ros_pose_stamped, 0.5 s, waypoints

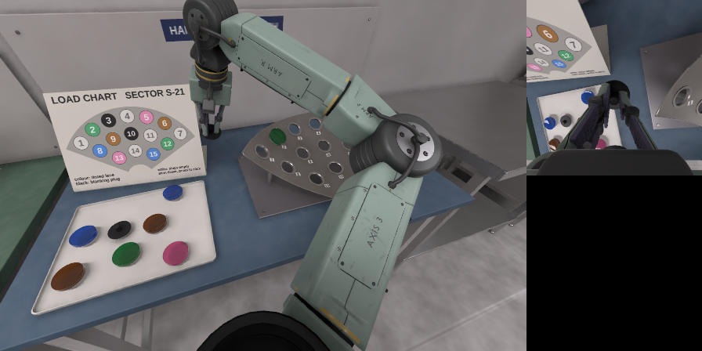R 725 139 1071, 27 22 -94, 11 -97 -20, 14. Base. Head 0 42. Camera 239 0 1335, 74 0 -67, 0 -100 0
pose: {position: {x: 0.7251, y: 0.1392, z: 1.0707}, orientation: {x: -0.983, y: -0.042, z: -0.141, w: 0.106}}
gripper: {position: 0.0139}
base: {forward: 0.0000, left: 0.0000, turn_left: 0.000}
head: {pan: 0.002, tilt: 0.738}

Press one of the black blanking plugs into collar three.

pose: {position: {x: 0.7988, y: -0.0495, z: 1.0684}, orientation: {x: -0.965, y: 0.019, z: -0.211, w: 0.156}}
gripper: {position: 0.0002}
base: {forward: 0.0001, left: 0.0001, turn_left: 0.001}
